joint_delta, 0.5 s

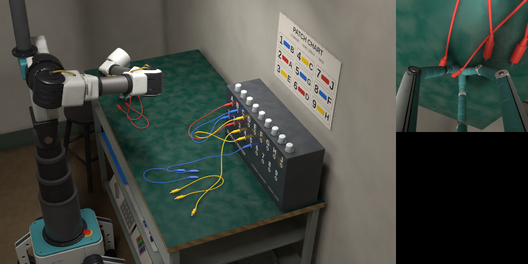R joints 79 -8 -111 98 52 -58 -44, 420 342 9, 20 37 -91, -95 30 -8, 5, tips 0 -13 197, 2 5 196, -7 5 198. Torso joints 364. Base. Camera -79 -1931 1489, 28 76 -59, 94 -35 0

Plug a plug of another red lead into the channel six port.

R559569550615538435543495t500513497i491491495m515490493 B500500500
